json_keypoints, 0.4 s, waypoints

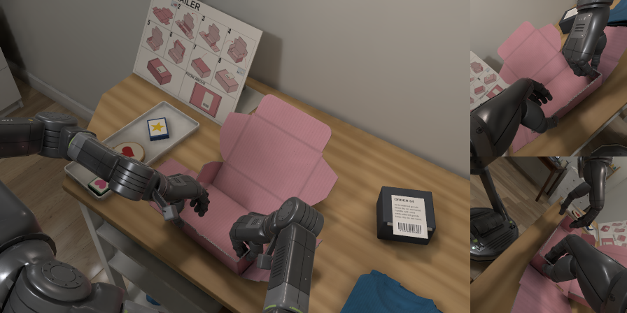R 416 -226 59, -1 1 -100, -20 98 1, 0, tips 16 40 124, 21 52 126, 5 50 124, -13 47 122, -27 49 109. L 383 -83 106, 0 -4 -100, -99 14 -1, 36, tips 15 -21 124, 21 -72 125, 4 -72 125, -13 -73 121, -27 -75 109. Base. Camera -38 -626 1047, 49 46 -74, 68 -73 -1
{"right": {"points": [416.7, -226.9, 178.9, 418.0, -235.5, 58.8, 414.1, -215.9, 59.0], "thumb": [16.0, 39.7, 123.5], "index": [21.4, 52.4, 126.1], "middle": [4.5, 50.4, 124.3], "ring": [-12.6, 47.0, 121.6], "little": [-27.2, 48.6, 109.4]}, "left": {"points": [383.3, -78.1, 225.5, 355.4, -79.1, 105.4, 411.3, -87.0, 105.8], "thumb": [15.2, -21.0, 124.5], "index": [21.1, -72.5, 125.5], "middle": [4.3, -72.5, 125.0], "ring": [-12.6, -72.7, 121.1], "little": [-27.4, -75.0, 109.3]}, "base": [0.0, 0.0, 0.000]}

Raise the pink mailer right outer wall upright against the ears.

{"right": {"points": [419.3, -226.3, 172.3, 421.2, -235.9, 52.3, 417.3, -216.2, 52.3], "thumb": [17.4, 69.6, 108.5], "index": [19.0, 29.8, 114.8], "middle": [4.8, 43.9, 120.8], "ring": [-11.6, 43.1, 119.5], "little": [-27.1, 48.6, 109.4]}, "left": {"points": [421.7, -36.0, 230.3, 392.0, -49.3, 111.4, 441.5, -75.7, 115.3], "thumb": [15.3, -21.9, 124.1], "index": [21.1, -72.1, 125.5], "middle": [4.4, -72.0, 125.7], "little": [-27.2, -75.2, 109.2]}, "base": [0.1, -0.1, 0.000]}
